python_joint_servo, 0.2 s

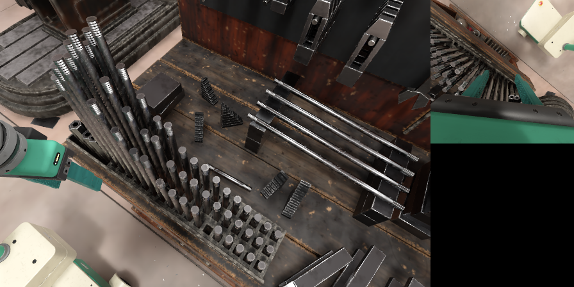R joints -31 103 -75 118 -77 92 32, 77 497 264, -2 12 -99, -87 -49 -4, 75. Camera 401 512 722, -27 41 -87, 83 56 0
arm.servo_j([-0.542, 1.797, -1.315, 2.064, -1.346, 1.608, 0.558])
arm.gripper.move(0.075)

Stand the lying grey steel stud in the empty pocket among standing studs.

arm.servo_j([-0.488, 1.792, -1.305, 2.048, -1.451, 1.587, 0.365])
arm.gripper.move(0.055)
